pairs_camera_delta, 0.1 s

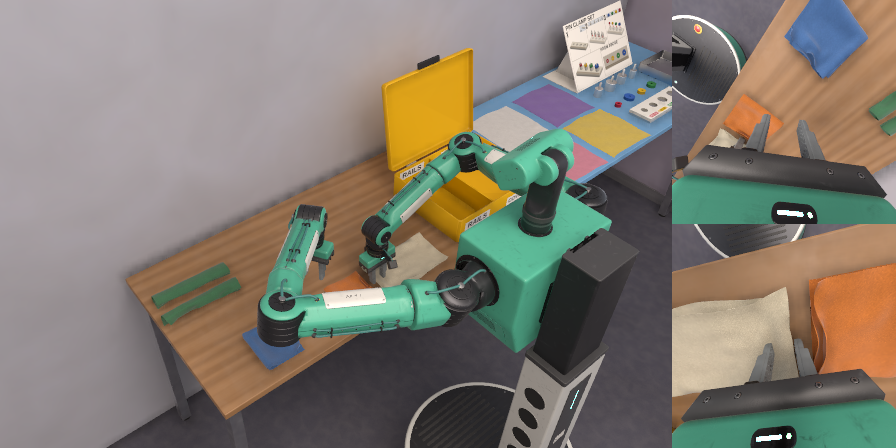R 133 167 2052, 6 71 70, -79 46 -40, 30. L -63 138 1833, 2 73 68, -92 -25 29, 40. Base. Camera 1519, -1 -74 -67

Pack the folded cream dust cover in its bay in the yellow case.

R: position x=+0 y=+2 z=+2 rotation rx=+0.0 ry=+0.1 rz=+0.0 grip=-6 | L: position x=-1 y=+0 z=+0 | base forward=+0 left=+0 turn_left=+0.0
